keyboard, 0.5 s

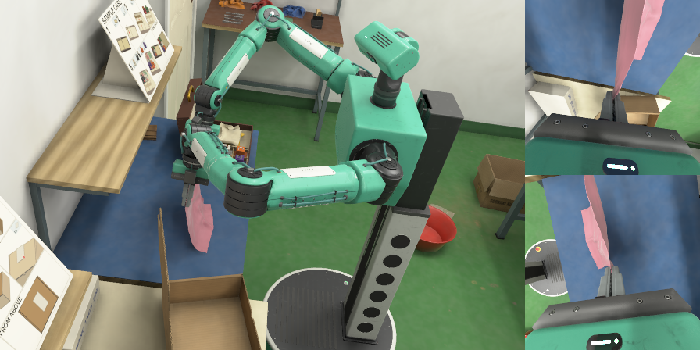R -92 1021 1390, -9 94 -34, -99 -7 8, 2. L -102 1022 1162, -10 94 -32, 99 7 -8, 2. Base. Camera 2007, 8 61 79, 99 -13 0

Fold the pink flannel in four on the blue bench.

R> d11 r13 s1 j1 L> d11 r13 s1
